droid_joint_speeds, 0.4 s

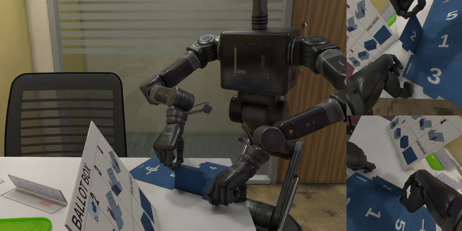R joints 66 21 -68 85 34 -68 60, 596 -28 64, -1 15 -99, 100 6 0, 0, tips 18 38 105, 20 52 105, 6 45 63, -10 43 56, -22 42 51. L joints 78 38 -99 82 63 -30 20, 589 138 -3, 6 0 -100, -79 61 -5, 27, tips 16 -18 106, 16 -76 108, 6 -44 74, -10 -40 66, -22 -39 60. Torso joints 222. Base. Camera 1323 461 483, -79 -54 -27, -56 83 0

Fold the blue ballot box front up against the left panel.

[0.00, 0.00, 0.00, -0.01, 0.00, 0.01, -0.01, 1.00, 0.000, 0.000, 0.000, 0.000, 0.000, 0.000, 0.000, 0.000, 0.000, 0.000, 0.000, 0.000, 0.000, 0.000, 0.000, -0.01, -0.06, 0.02, -0.03, -0.04, -0.03, 0.05, 0.71, 0.000, 0.000, 0.000, 0.000, 0.000, 0.000, 0.000, 0.000, 0.000, 0.000, 0.000, 0.000, 0.000, 0.000, 0.000, 0.000, 0.000, 0.000, 0.000]
